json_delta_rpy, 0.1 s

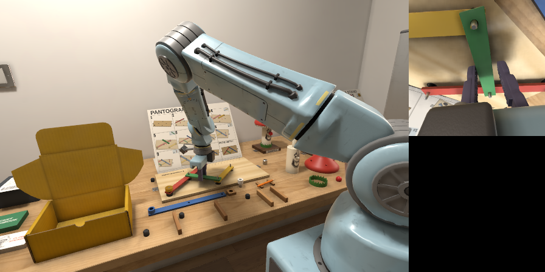R 163 -526 40, 1 0 -100, 64 77 0, 29. Base. Camera 377 144 403, -30 -91 -29, -94 33 -5

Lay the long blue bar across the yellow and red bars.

{"arm": {"position": {"x": 0.3, "y": 1.0, "z": 7.0}, "grip": 0.50}}
